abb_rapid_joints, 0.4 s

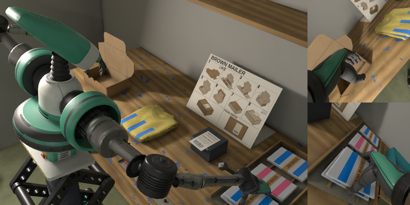R joints 30 91 -47 80 117 -32 -33, 459 -582 34, 0 0 -100, 99 10 0, 96, tips 15 -21 120, 21 109 122, 4 107 124, -13 107 121, -28 101 104. L joints 45 120 -52 131 108 -31 -8, 372 371 158, -1 -2 -100, -94 35 1, 45, tips 15 -17 125, 21 -77 125, 4 -77 125, -13 -78 122, -27 -80 109. Torso joints 246. Base. Camera -338 -1018 1060, 50 64 -58, 79 -62 0
T_ROB_R: MoveAbsJ [29.9,91.4,-47.4,79.6,117.2,-32.5,-32.9], vmax, fine, tool0;
T_ROB_R: g_MoveTo 96.0;
T_ROB_R: Set_thumb [15.2,-20.8,119.6];
T_ROB_R: Set_index [21.0,108.7,122.5];
T_ROB_R: Set_middle [4.1,107.1,123.9];
T_ROB_R: Set_ring [-12.8,106.6,120.9];
T_ROB_R: Set_little [-28.3,101.2,104.1];
T_ROB_L: MoveAbsJ [44.7,120.3,-52.4,131.0,108.3,-30.7,-7.9], vmax, fine, tool0;
T_ROB_L: g_MoveTo 45.0;
T_ROB_L: Set_thumb [15.3,-16.8,124.6];
T_ROB_L: Set_index [21.3,-76.7,125.2];
T_ROB_L: Set_middle [4.4,-76.8,125.4];
T_ROB_L: Set_ring [-12.6,-77.9,121.7];
T_ROB_L: Set_little [-27.4,-79.6,109.1];
Set_torso [245.8];
Set_base [0.0,0.0,0.0];

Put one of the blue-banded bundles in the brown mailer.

T_ROB_R: MoveAbsJ [30.0,91.0,-47.4,79.1,117.3,-32.6,-33.2], vmax, fine, tool0;
T_ROB_R: Set_thumb [15.3,26.1,126.9];
T_ROB_R: Set_index [20.0,87.7,127.5];
T_ROB_R: Set_middle [4.1,98.1,124.9];
T_ROB_R: Set_ring [-12.8,100.6,122.9];
T_ROB_R: Set_little [-28.4,102.3,103.5];
T_ROB_L: MoveAbsJ [44.5,120.2,-52.1,131.0,108.1,-30.8,-7.6], vmax, fine, tool0;
T_ROB_L: g_MoveTo 45.1;
T_ROB_L: Set_thumb [15.4,-16.8,124.6];
T_ROB_L: Set_ring [-12.5,-77.5,121.7];
T_ROB_L: Set_little [-27.5,-79.3,109.0];
